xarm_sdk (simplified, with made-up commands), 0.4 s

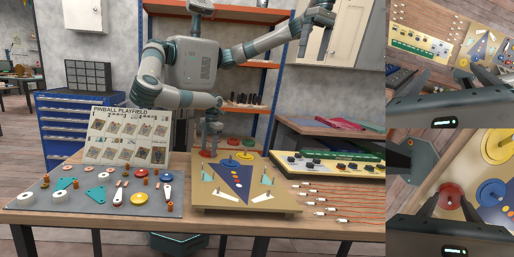R 399 -68 51, 0 0 -100, 100 8 0, 69. L 631 231 533, 0 0 -100, 0 -100 0, 128. Base. Camera 1130 -598 452, -82 48 -30, 48 87 7
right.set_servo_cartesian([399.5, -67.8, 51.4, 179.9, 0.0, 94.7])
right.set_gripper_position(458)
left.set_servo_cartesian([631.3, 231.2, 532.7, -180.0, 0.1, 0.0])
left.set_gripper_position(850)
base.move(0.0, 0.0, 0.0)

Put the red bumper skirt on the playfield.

right.set_servo_cartesian([399.4, -67.8, 51.6, 180.1, 0.0, 94.7])
right.set_gripper_position(544)
left.set_servo_cartesian([631.6, 231.1, 532.7, -180.0, 0.2, 0.0])
base.move(-0.1, -0.1, 0.0)
